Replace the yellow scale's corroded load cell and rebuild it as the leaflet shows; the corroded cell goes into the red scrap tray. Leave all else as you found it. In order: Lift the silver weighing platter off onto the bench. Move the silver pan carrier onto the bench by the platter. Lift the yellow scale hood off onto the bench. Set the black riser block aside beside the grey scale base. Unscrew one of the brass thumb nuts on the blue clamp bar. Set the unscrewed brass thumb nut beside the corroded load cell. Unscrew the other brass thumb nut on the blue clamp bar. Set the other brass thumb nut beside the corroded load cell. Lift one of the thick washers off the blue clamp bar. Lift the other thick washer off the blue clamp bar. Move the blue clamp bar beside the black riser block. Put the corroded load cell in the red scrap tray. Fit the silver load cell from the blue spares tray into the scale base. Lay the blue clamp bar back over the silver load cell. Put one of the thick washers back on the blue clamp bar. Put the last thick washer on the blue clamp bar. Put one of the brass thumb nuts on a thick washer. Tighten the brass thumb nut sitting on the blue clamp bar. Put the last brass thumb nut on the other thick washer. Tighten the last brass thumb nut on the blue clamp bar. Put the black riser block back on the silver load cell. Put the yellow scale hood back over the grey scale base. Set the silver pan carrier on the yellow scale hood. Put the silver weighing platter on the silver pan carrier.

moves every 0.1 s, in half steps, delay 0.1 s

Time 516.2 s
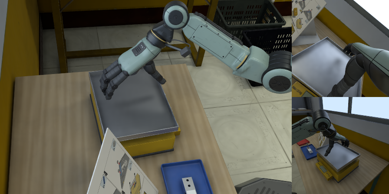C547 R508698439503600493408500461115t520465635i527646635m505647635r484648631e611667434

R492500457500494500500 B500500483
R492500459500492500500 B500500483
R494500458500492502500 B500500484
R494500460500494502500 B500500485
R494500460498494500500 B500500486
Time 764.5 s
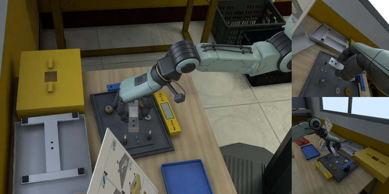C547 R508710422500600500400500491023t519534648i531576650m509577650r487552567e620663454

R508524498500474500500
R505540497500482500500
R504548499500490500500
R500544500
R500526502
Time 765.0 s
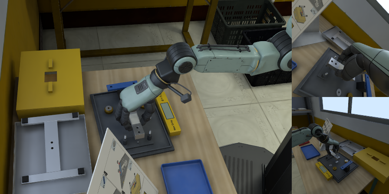C547 R510719421501600500404501472023t519534648i531576650m509577650r487552567e621663455

hold
hold
hold
hold
R501500496503502503500
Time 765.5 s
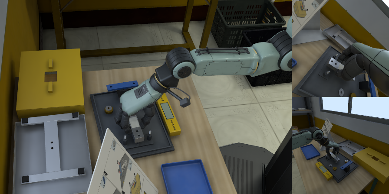C547 R510721421500600500404500473023t519534648i531576650m509577650r487552567e621663455

R502502493505502505500
R503508495
R500514498500500502500
R498516500
R500514500
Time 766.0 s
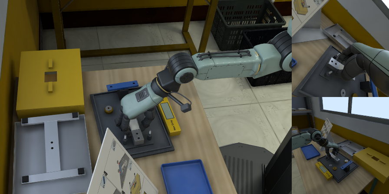C547 R510725421498600502404499473023t519534648i531576650m509577650r487552567e622663455

R500506500
R502500500
hold
hold
hold
hold
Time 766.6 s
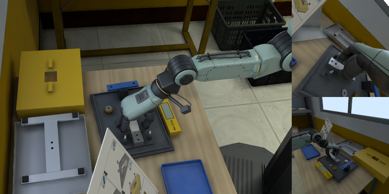C547 R510725420497600502404498473024t519534648i531576650m509577650r487552567e622663455

hold
R500502500t503519494i499490497m499491496
Rt500499500i500499500m500499500
Ri500501500m500501500
hold
Rt500501500i500501500m500501500
Rt500500499i500501500m500501500
Rt500496500i500505500m500505500r500500501
Ri499507500m500506500r500498505
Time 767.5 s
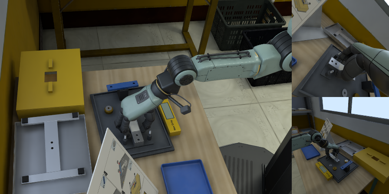C547 R510726420498600502404498473030t519531648i531580650m509580650r487552567e622663455

Ri500504500m499504500r500498506
Rt501500500m499501500r500499506
R500490500m500499500r500499507
R500472500m500499500r500499506
R500456500r500498505
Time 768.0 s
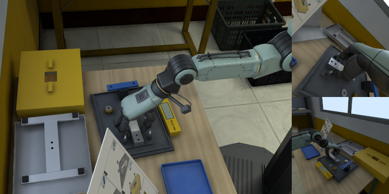C547 R510723420498600502404498473036t519529648i531584650m508584650r487549577e622663455

R500448500r500499502
R499450502t500497500i500503499m500504500
R497462505t500493500i500507499m500507500
R495470514t500490500i500510500m500510500
R491472531t500489500i500511500m500511500
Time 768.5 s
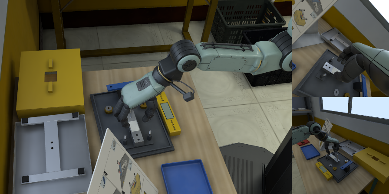C547 R510711422497600502404498473048t519523648i531590650m508590650r487548579e622663455

R485474549500500498500t500489500i500511500m500511500
R482478562t500489500i500511500m500511500
R480482571500498498500t500488500i500511500m500511500
R479488575500498498500t500488500i500511500m500511500
R477492576t500488500i500510500m500511500
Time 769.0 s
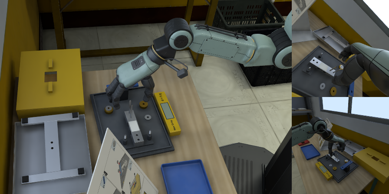C547 R505705439499600501404499472084t519505649i531608650m508608650r487548579e618663458

R477496576500500498500t500489500i500510500m500511500
R479502575t500489500i500510500m500511500
R480506571500500498500t500490499i499509500m500510500
R484512560i500507499m500507500
R488516542500500500500
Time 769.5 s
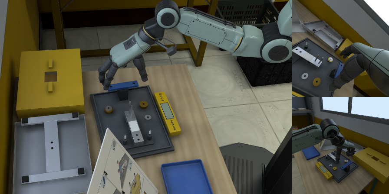C547 R499706459500600500404500472115t519488648i531624650m508624650r487548579e611661462

R494520524i500501500
R498522511
R500518502
R500510500
hold
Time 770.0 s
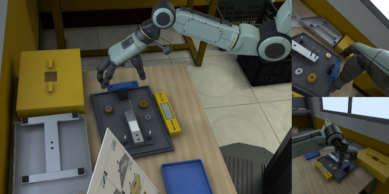C547 R498711462500600500404500472115t519487648i531624650m508625650r487548579e610661463

R500500500
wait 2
R500516500
R500530500t500501500i500499500m500499499
R500528500t500505501i500495500m500495499
R500518500t500508501i500493500m500492500
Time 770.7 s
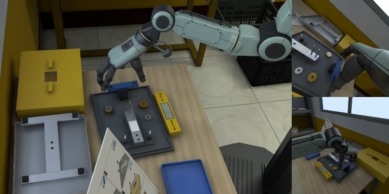C547 R498715462500600500404500472115t519488648i531621650m508625650r487548579e611661463

R502510500t500508501i500503499m500494500
Rt500501500i500505498m500494500
Rt500502500i500501499m500499500
Rt500508502i500496501m500496501r500500499
Rt500516503i500493502m500494501r500500496
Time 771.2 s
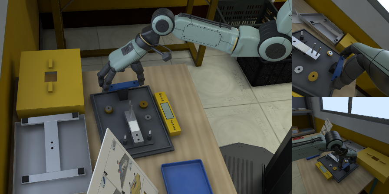C547 R498717462500600500404500472107t519493648i530620650m508618649r487548579e611661463

Rt500519502i500492502m500491500
Rt500517502m500490500r500500496
R500496500r500500497
R498480500r500500497
R500462498r500501497
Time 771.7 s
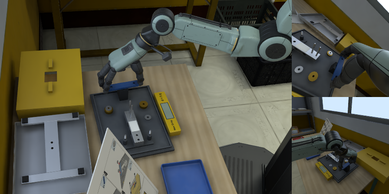C547 R498716462500600500404500472103t519496649i531618651m508618650r487548574e611661463

R503456489r500501497
R508456475
R514460449r500501497
R521466427
R526476411
